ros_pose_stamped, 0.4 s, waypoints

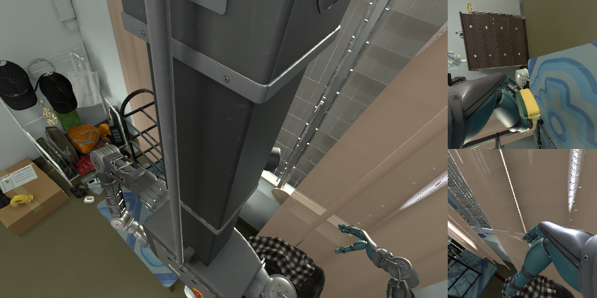R 404 -369 894, -21 71 -68, 98 17 -13, 96, tips 15 -12 123, 21 106 124, 4 106 125, -13 107 122. L 28 307 476, 70 -42 -58, 52 85 2, 48, tips 15 -15 124, 21 -78 125, 4 -78 125, -12 -70 122. Base. Camera -206 -127 1794, 56 32 -77, 61 -79 11
right_pose: {position: {x: 0.4042, y: -0.3687, z: 0.8937}, orientation: {x: -0.610, y: -0.683, z: -0.213, w: 0.342}}
right_gripper: {position: 0.0960}
right_thumb: {thumb_x: 0.0150, thumb_y: -0.0122, thumb_z: 0.1230}
right_index: {index_x: 0.0211, index_y: 0.1057, index_z: 0.1242}
right_middle: {middle_x: 0.0041, middle_y: 0.1064, middle_z: 0.1253}
right_ring: {ring_x: -0.0127, ring_y: 0.1068, ring_z: 0.1217}
left_pose: {position: {x: 0.0276, y: 0.3071, z: 0.4758}, orientation: {x: 0.244, y: 0.854, z: -0.117, w: 0.443}}
left_gripper: {position: 0.0482}
left_thumb: {thumb_x: 0.0147, thumb_y: -0.0147, thumb_z: 0.1243}
left_index: {index_x: 0.0211, index_y: -0.0782, index_z: 0.1254}
left_middle: {middle_x: 0.0039, middle_y: -0.0776, middle_z: 0.1255}
left_ring: {ring_x: -0.0123, ring_y: -0.0704, ring_z: 0.1217}
base: {forward: 0.0000, left: 0.0000, turn_left: 0.000}

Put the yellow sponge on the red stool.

right_thumb: {thumb_x: 0.0149, thumb_y: -0.0120, thumb_z: 0.1231}
right_index: {index_x: 0.0211, index_y: 0.1056, index_z: 0.1243}
right_middle: {middle_x: 0.0038, middle_y: 0.1062, middle_z: 0.1257}
right_ring: {ring_x: -0.0127, ring_y: 0.1067, ring_z: 0.1217}
left_pose: {position: {x: 0.0274, y: 0.3071, z: 0.4758}, orientation: {x: 0.244, y: 0.855, z: -0.117, w: 0.443}}
left_gripper: {position: 0.0332}
left_thumb: {thumb_x: 0.0149, thumb_y: -0.0196, thumb_z: 0.1239}
left_index: {index_x: 0.0210, index_y: -0.0749, index_z: 0.1251}
left_middle: {middle_x: 0.0041, middle_y: -0.0756, middle_z: 0.1251}
left_ring: {ring_x: -0.0124, ring_y: -0.0711, ring_z: 0.1217}
base: {forward: 0.0000, left: 0.0194, turn_left: 0.000}
